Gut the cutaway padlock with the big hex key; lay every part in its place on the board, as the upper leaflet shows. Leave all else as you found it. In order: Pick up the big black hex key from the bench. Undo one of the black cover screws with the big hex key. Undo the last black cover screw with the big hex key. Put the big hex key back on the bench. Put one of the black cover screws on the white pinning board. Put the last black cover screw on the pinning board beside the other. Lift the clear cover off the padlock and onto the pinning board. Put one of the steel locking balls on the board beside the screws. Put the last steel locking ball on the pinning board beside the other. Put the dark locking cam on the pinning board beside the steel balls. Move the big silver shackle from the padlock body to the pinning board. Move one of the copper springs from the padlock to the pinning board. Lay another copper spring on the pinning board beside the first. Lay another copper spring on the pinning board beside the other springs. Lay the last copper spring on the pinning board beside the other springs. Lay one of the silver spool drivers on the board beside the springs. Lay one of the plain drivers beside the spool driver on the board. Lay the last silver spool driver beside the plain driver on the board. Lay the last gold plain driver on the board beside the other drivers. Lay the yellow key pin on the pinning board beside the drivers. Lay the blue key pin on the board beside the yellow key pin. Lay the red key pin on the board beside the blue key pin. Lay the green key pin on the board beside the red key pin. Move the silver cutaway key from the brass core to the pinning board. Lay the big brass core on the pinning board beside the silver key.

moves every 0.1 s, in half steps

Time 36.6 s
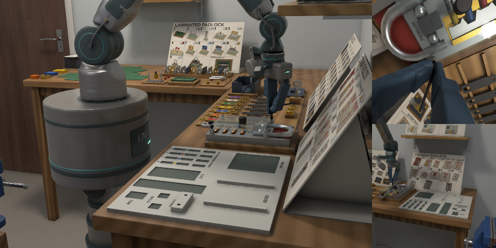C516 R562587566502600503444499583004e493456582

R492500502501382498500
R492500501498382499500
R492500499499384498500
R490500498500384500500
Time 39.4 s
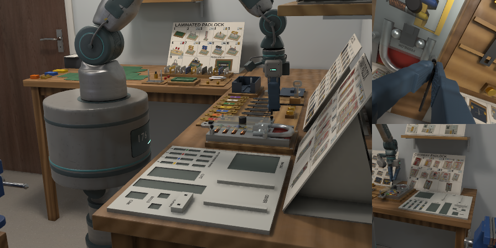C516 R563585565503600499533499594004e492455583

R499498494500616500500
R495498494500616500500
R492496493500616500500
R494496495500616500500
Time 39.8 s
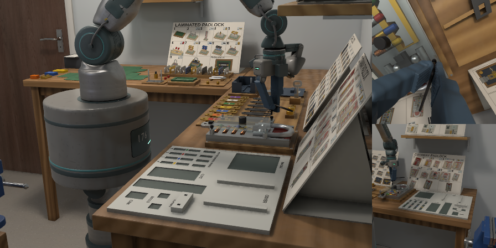C516 R562585563501600497594500535004e492455583

R493498496500616500500
R492498498500616500500
R490498500500616500500
R490498502500616500500
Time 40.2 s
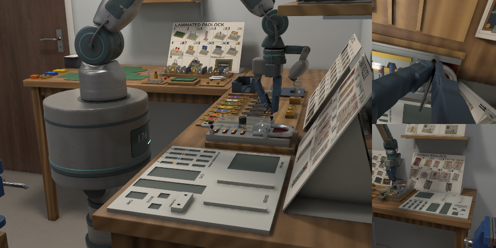C516 R561585563498600497586500450004e493456583

R492498501498616501500
R492498503498608501500
R495500503500566500500
R496504502500522500500
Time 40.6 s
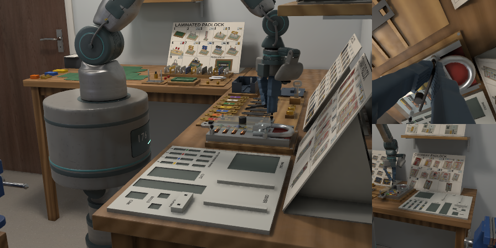C516 R560585564497600498541500409004e493456583

R497510501500504500500
R498512499
hold
hold
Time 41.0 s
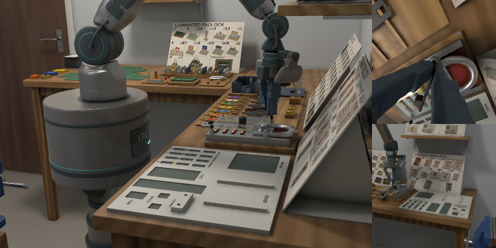C516 R560587564497600498540500408004e494457583

R501500498500452500500
R503500497500402500500
R506500499500384500500
R506500500500382500500
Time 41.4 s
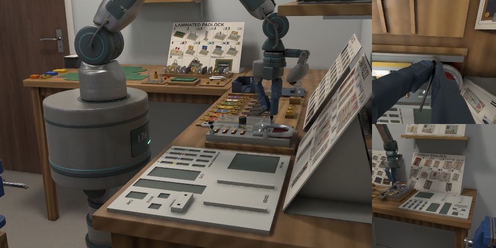C516 R561587563498600497589500454004e494457583

R506500501500382500500
R505500502501382497500
R505500503502382498500
R504500504500382500500
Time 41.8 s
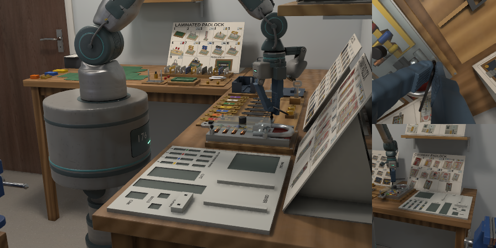C516 R562587564502600497592499540004e494456583

R503500505498384499500
R500500507500384500500
R499500507500382500500
R497500507500382500500
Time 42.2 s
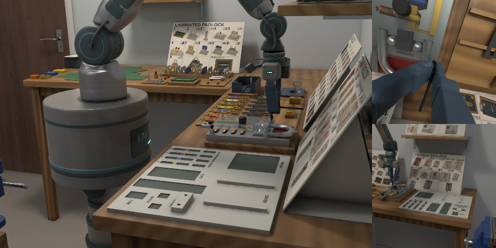C516 R563587565503600499528500596004e493456583

R496500506502382499500
R495500507500382500500
R494500506500382500500
R493500504500382500500
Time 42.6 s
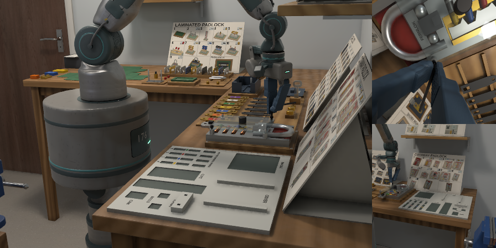C516 R562587566502600503443499582004e493456583

R492500502501384498500
R492500501500384497500
R492500499499382498500
R492500497498382501500
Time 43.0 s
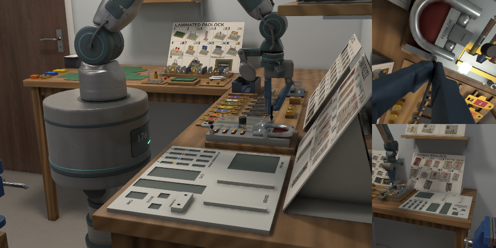C516 R561587567500600504400499509004e493456582

R491500496500382500500
R492500496500382500500
R493500494500384500500
R496500494498392499500
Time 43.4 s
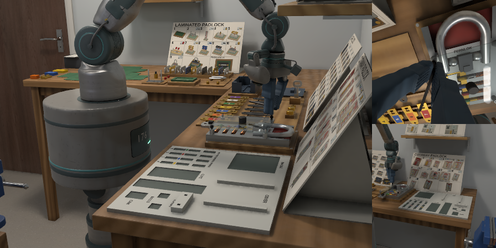C516 R559587566496600503429499430004e494457582

R497500495500432497500
R499500498500474497500
R499496498
R499492498
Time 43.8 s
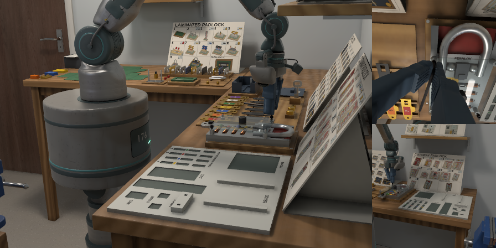C516 R559587565496600502445500417004e494457582

R499488498500500500500
R500484500500508500500
R499488503500550500500
R499494506500592500500
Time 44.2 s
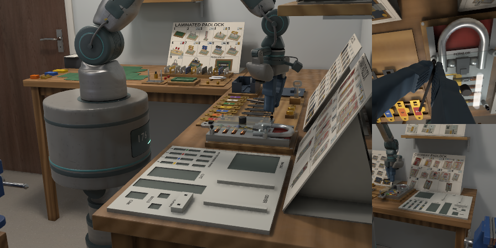C516 R560585566497600503425500434004e493456582

R501498507500612500500
R504498505500616500500
R505496504500616500500
R504496503502614500500
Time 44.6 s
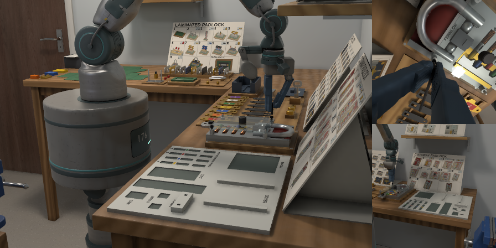C516 R561585567500600504401499515004e492455582

R504498500502614500500
R506498499500616502500
R505496497501616502500
R505496496500616500500
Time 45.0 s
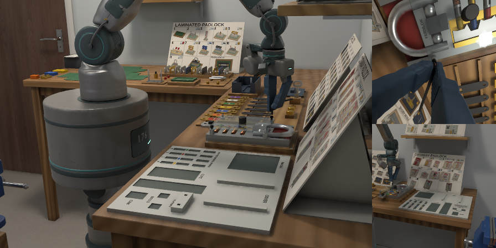C516 R562585566502600503448499585004e492455582

R501498496500616500500
R502498496500616500500
R501498494500616500500
R500498492500616500500
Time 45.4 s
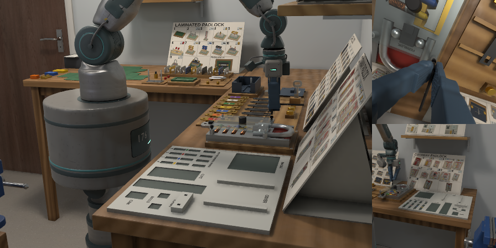C516 R563585565503600500533499594004e492455583

R496498493500616500500
R495496494498616501500
R494496495498616501500
R494498495500616500500
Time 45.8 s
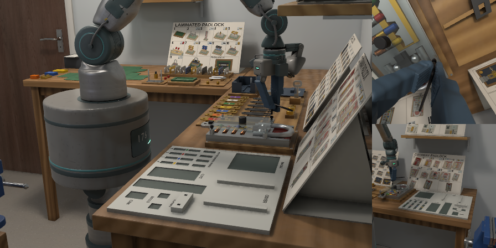C516 R562585563501600497594500534004e493455583

R493498496500616500500
R492498498500616500500
R490498500500616500500
R490498502500616500500
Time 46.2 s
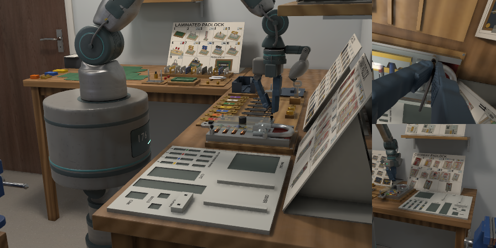C516 R561585563498600497586500449004e493456583

R491496504498616501500
R492498503498608501500
R495502503500566500500
R497504501500522500500
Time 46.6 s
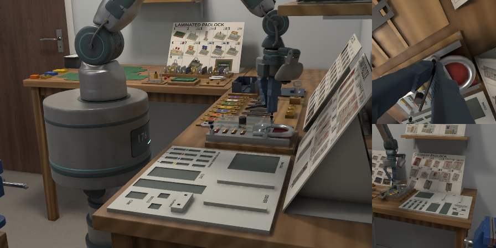C516 R560585564496600498540500409004e493456583

R498508499500504500500
R498510499
R498508499
hold
hold
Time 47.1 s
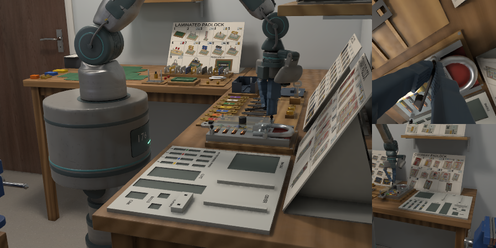C516 R560587564496600498540500408004e494457582

R501502498500450500500
R503500497500402500500
R504500498500384500500
R504500499500384500500
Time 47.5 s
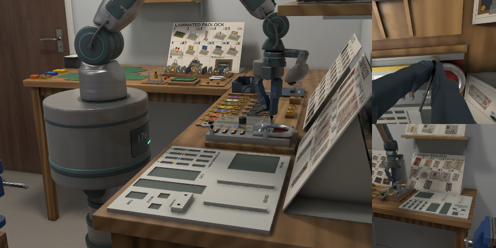C516 R561587563497600497583500445004e494457583

R504500499499382498500
R505500502499382498500
R505500503500382500500
R504500504500382500500
